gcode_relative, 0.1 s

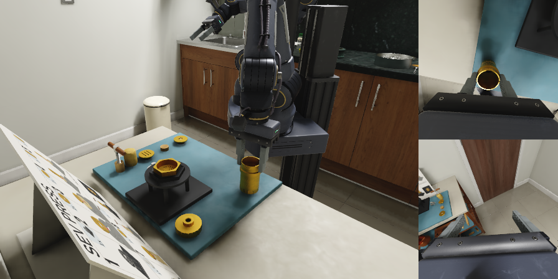R 287 -262 1081, 78 27 -57, 26 -96 -10, 110. L 230 469 874, 0 0 -100, 72 -69 0, 49. Base. Camera 413 1025 1248, -12 -87 -47, -99 14 0

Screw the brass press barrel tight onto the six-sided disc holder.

T2 G91 G1 X5.2 Y-0.3 Z9.6 A0.0 B0.0 C0.0 S37.1
